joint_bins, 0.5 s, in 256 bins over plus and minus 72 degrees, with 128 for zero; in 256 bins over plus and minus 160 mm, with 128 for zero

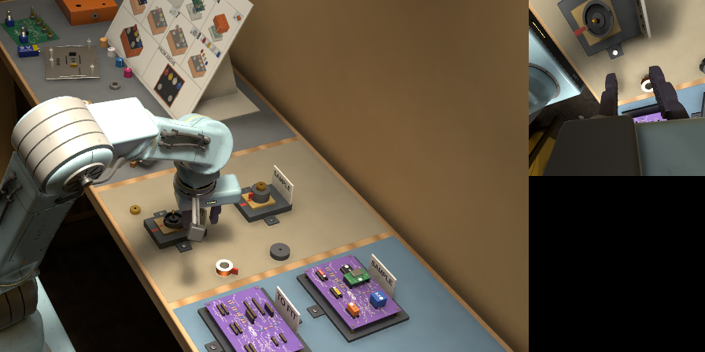R joints 77 25 90 128 -35 57 -71, 402 6 78, 4 20 -98, 98 -19 0, 38. Torso joints 440. Camera -133 -1016 1057, 44 67 -60, 87 -49 9

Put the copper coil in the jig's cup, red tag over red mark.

116 133 108 123 100 138 104 134 128
